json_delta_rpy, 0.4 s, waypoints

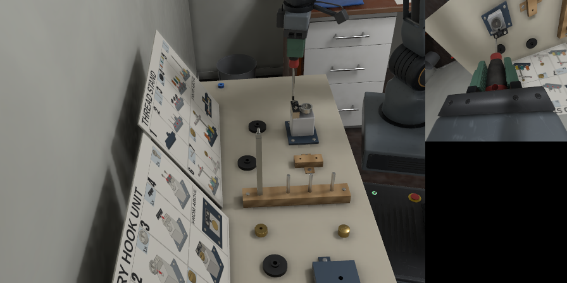R 379 223 255, 2 1 -100, 1 100 1, 32. Base. Camera 289 1244 807, 24 -74 -63, -97 -24 -8

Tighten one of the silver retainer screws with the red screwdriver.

{"arm": {"position": {"x": 1.2, "y": 0.9, "z": -4.1}, "rotation": {"roll": 0.3, "pitch": 1.4, "yaw": -49.8}, "grip": 0.23}}
